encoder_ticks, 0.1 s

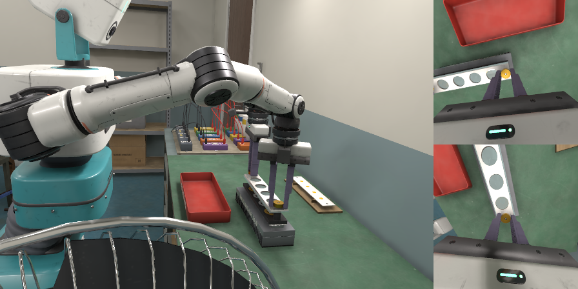R joints 110 3 -127 57 -52 74 154, 576 -64 119, 0 0 -100, 92 -39 0, 27. L joints 100 25 -103 66 102 -85 -144, 578 181 119, 0 0 -100, 7 100 0, 26. Torso joints 351. Base. Camera 250 -810 483, 19 95 -26, 98 -18 5
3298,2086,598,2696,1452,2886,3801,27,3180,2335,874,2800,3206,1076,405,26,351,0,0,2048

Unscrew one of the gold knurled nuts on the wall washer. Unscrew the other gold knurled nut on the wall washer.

3278,2099,642,2689,1411,2909,3501,21,3186,2335,866,2803,3213,1081,713,22,351,0,0,2048
